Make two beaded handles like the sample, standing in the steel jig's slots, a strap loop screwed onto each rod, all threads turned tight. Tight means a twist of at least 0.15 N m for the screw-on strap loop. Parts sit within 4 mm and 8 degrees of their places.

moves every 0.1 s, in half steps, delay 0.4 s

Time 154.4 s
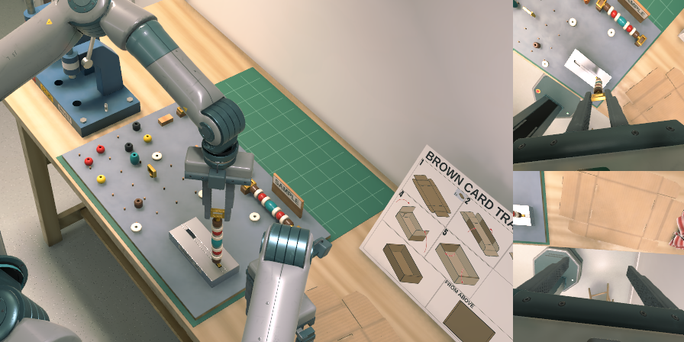C547 R525803433500600500555500416128e501762357 L498817514500600500599500483029e433725565

L496498499499632498500
L496498499499634498500
L496498499498634499500
L498498499498634499500e511538513
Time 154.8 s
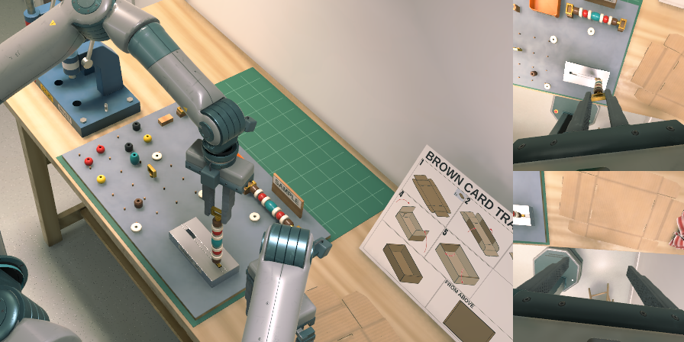C547 R525803433500600500555500416128e501762357 L498817514500600500570500428029e435731569

L498498499498634499500
L496498499498634499500
L496498499498634499500
L496498499498634499500
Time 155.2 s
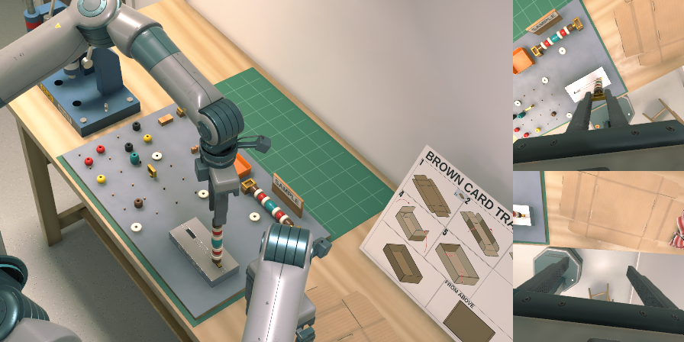C547 R525803433500600500555500416128e501762357 L498817514500600500510500401029e436737572

L496498499498634501500
L496498499498634501500
L496498499498634501500
L496498499499634502500e508528502
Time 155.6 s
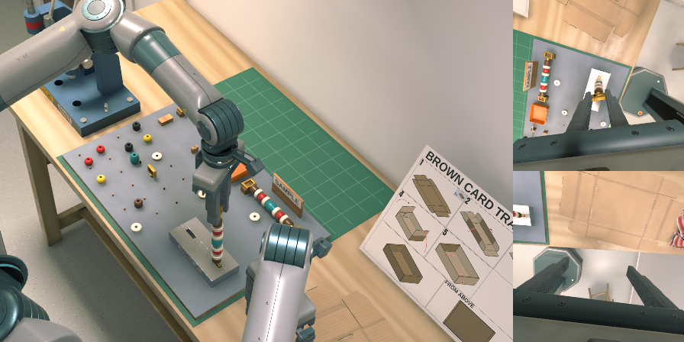C547 R525803433500600500555500416128e501762357 L498817514500600500439501421029e437743574

L496498499499634502500
L496498499500634500500
L496498501500634500500
L496498501499628502500
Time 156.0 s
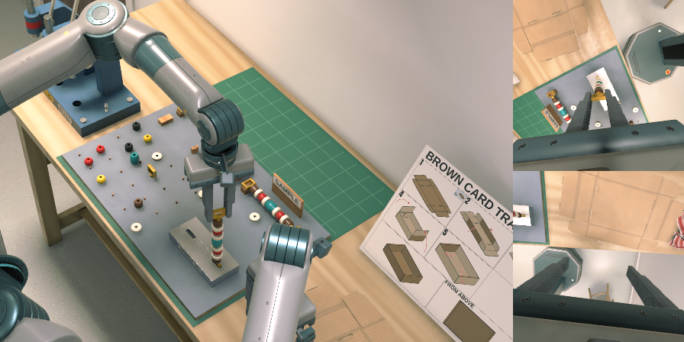C547 R526803433500600500555500416128e501762356 L498817514500600500401500485029e438748575

L496498501499616502500
L496498501499582502500
L496498501500546500500
L496498501500520500500
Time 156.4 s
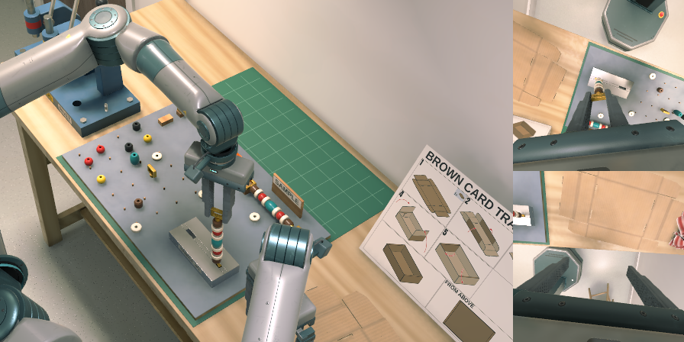C547 R525803433500600500555500416128e500762356 L498817514501600500417500556029e439752576

hold
hold
hold
L496498501500502500512
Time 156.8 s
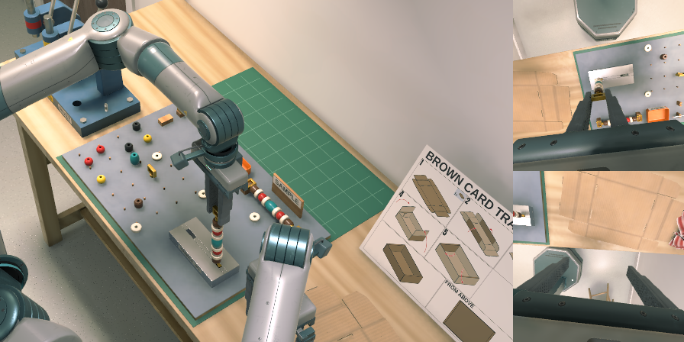C547 R525803433500600500555500416128e500762356 L498817514500600500442500581029e439754576

hold
hold
hold
L505496505
L524488519
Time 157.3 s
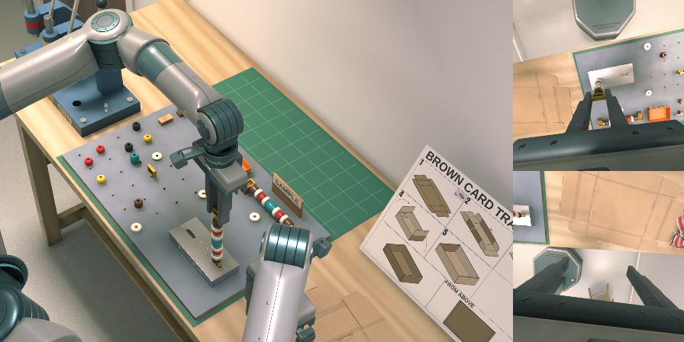C547 R525803433500600500555500416128e501762356 L498817514500600500443501582042e439754576

L538484542500498500500
L539490569501492498500
L528504595504484495500
L510520615509472490500
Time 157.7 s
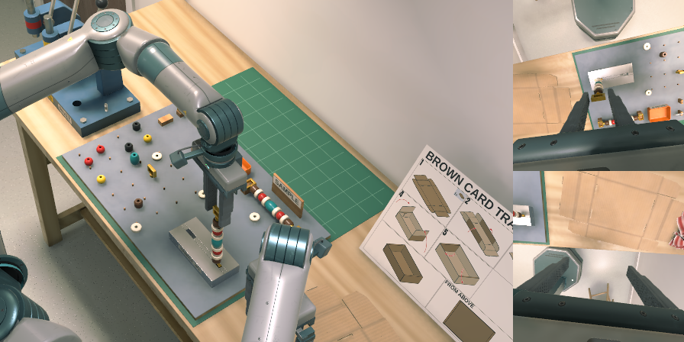C547 R525803433500600500555500416128e501762356 L499816515500600500443500582041e439754576

L496532628512460487496e452504568
L484540633517446482500
L477544635521438483497
L474546634523434484500
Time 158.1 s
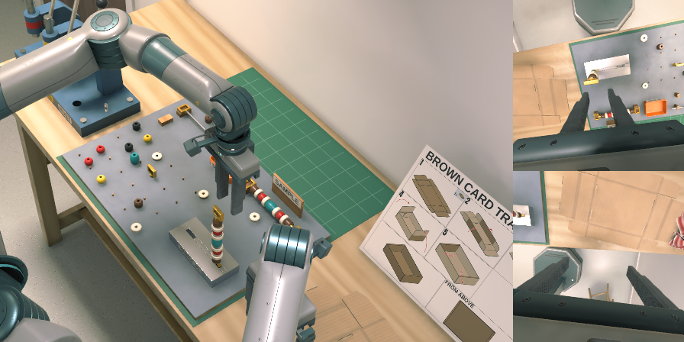C547 R526803433500600500555500416128e501762357 L505816526501600501439500579041e437755581

L471546635525432484496
L469546635527432487500
L465544634530432490497
L463544635529432493500
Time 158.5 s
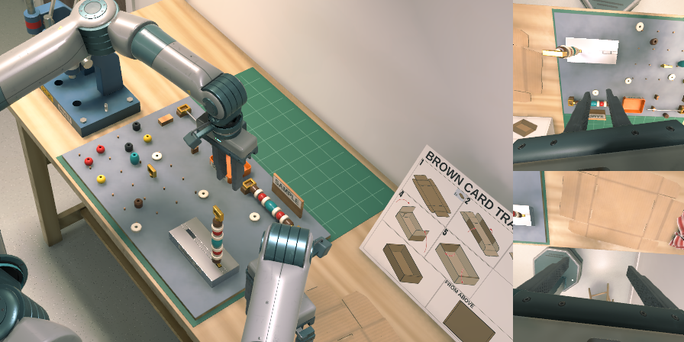C547 R525803433500600500555500416128e500762356 L503823547508599512418500558034e428755592

L463544633530432496497
L461544634529432500500
L461544634531432502500
L460544632532434505500
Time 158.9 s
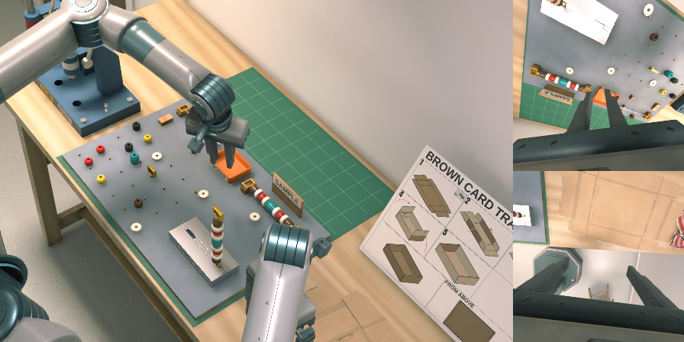C547 R525803433500600500555500416128e500762356 L497832572506595532402500518027e423757597

L458542630529434506500
L457542627528436510500
L457542627524440511500
L460544624520452510500
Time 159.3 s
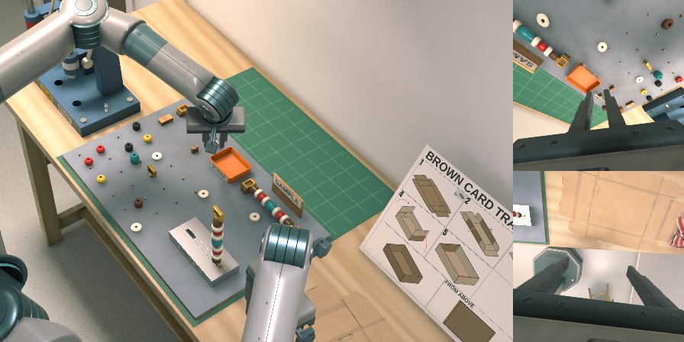C547 R525803433500600500555500416128e500762356 L492838591492589545401500483024e423761599

L465540613514464508500
L470536595509478505500
L478526571
L486514542
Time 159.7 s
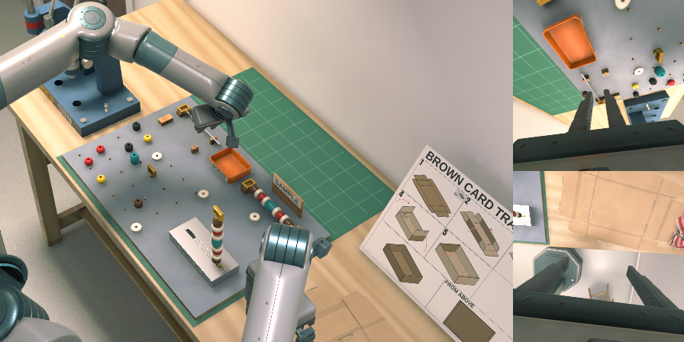C547 R525803433500600500555500416128e500762356 L485846612470581551414499449024e426769597

hold
hold
L498498501
hold
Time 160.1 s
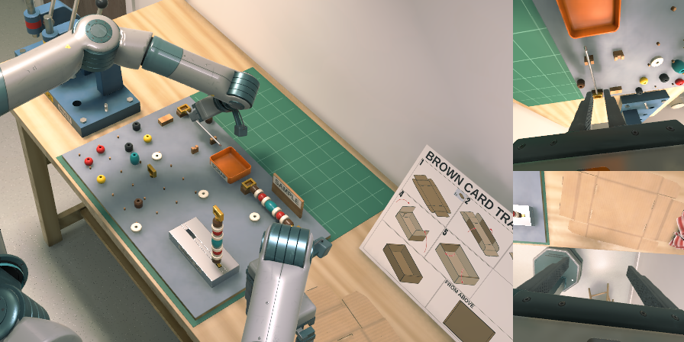C547 R525803433500600500555500416128e500762356 L481852628460577550421500438024e426774597

L498502501
L498524501502500501500
L498554499
L498562499
L498552501
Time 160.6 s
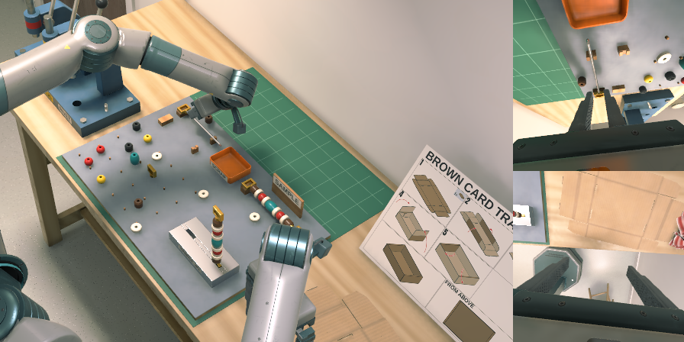C547 R525803433500600500555500416128e500762356 L481852629461577550421500439024e425774597

L498528501
L496512501500500500476
hold
hold
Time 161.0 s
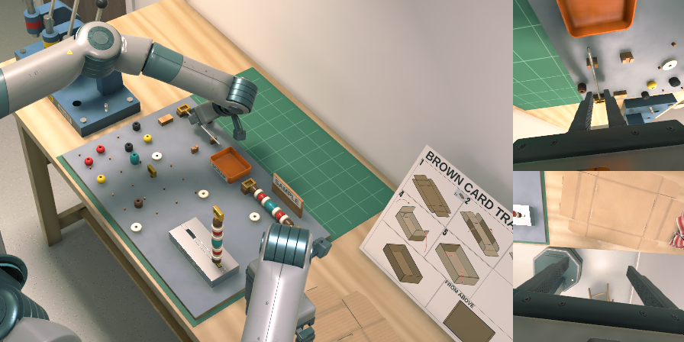C547 R525803433500600500555500416128e500762356 L481860629460576551421500438024e427780596

hold
L498496499
L498478499
L497452497
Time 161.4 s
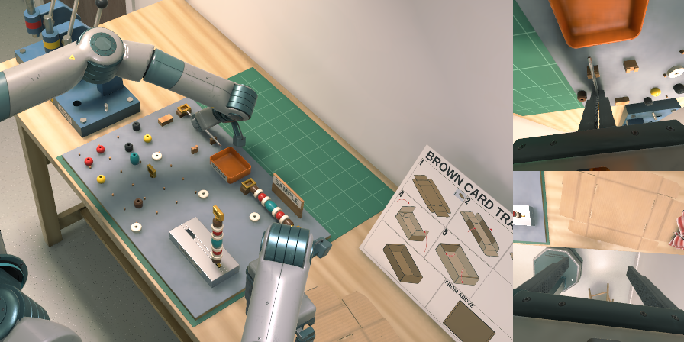C547 R525803433500600500555500416128e500762356 L481862629460576551421500438004e427781595

L497434481497496497500
L497430458495490496500
L496438424488476491500
L498450396479460486500e511466489
L497460381473444478500e504462495
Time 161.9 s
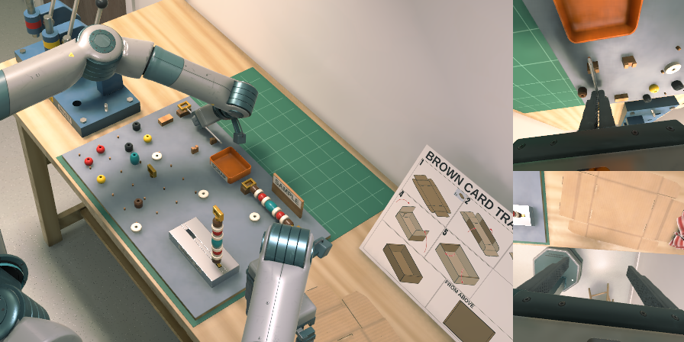C547 R525803433500600500555500416128e500762356 L481855627460577550422500438004e426777596

L500468378470436475500e496468501
L502472380469432469500
L504474381472430467500
L505474383475430464500
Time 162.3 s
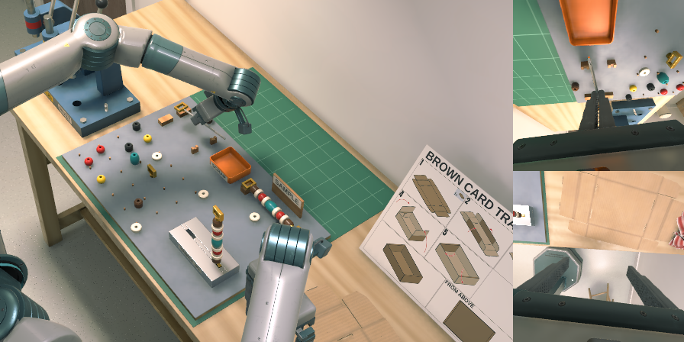C547 R525803433500600500555500416128e500762356 L481848614458584536434499425004e426770596

L509472384478430461500
L510472387482430460500
L512470387484430458500
L514470390489430458500e445502541
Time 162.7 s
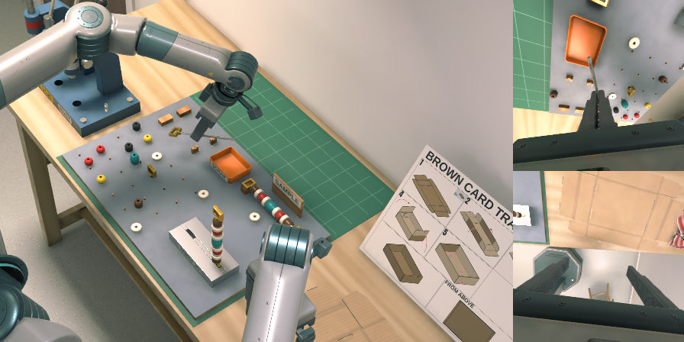C547 R525803433500600500555500416128e500762356 L482844594467594508466496406004e421767601

L515470392493430457500e449494534
L514470396498430456500e463488523
L514468398501430457500
L512468395505432458500
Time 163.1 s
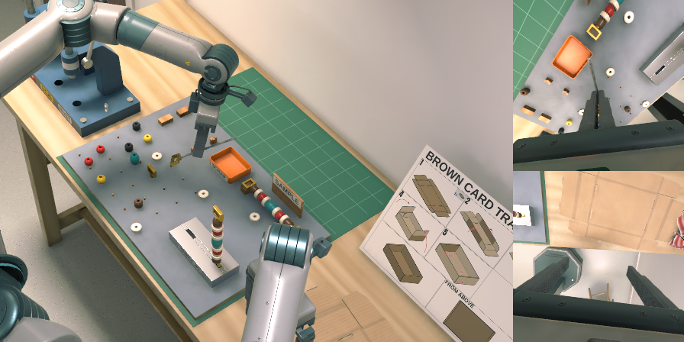C547 R525803433500600500555500416128e500762356 L485839574493599491508492401004e411765609

L513470392509436459500
L508484394509446467500
L506500404507460475500
L503522430504476486500
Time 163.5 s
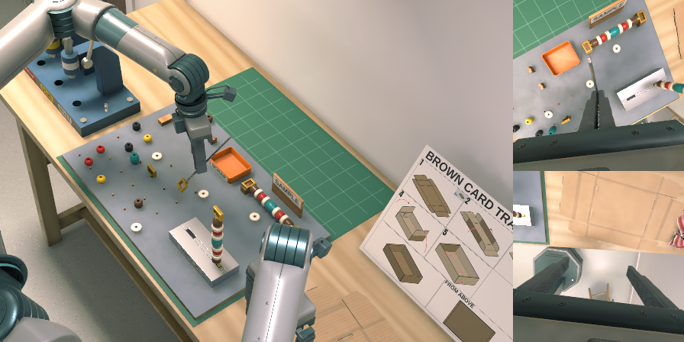C547 R525803433500600500555500416128e500762356 L488834557520598496543488411004e406761611

L499538458
L498536483
hold
hold
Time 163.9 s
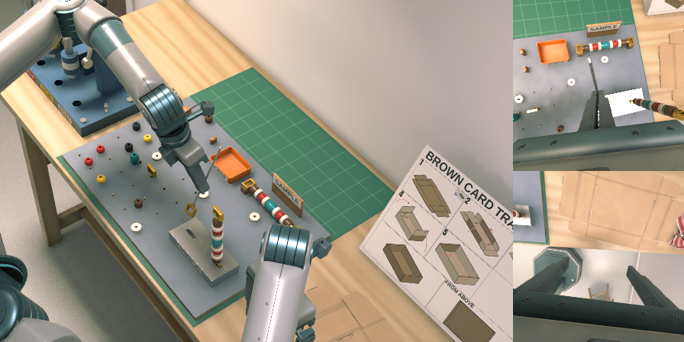C547 R526803433500600500555500416128e500762356 L490835543533594507560485421004e414758605

hold
hold
hold
L498506499501498498500
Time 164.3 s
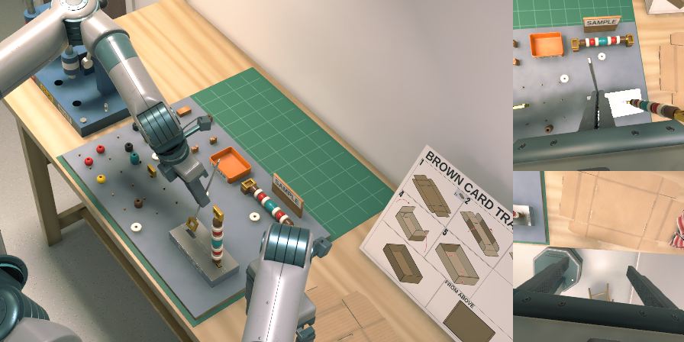C547 R525803433500600500555500416128e501762357 L490839541533594507560484422004e417761604

L498512499
L496518499
L498520499
L498518499
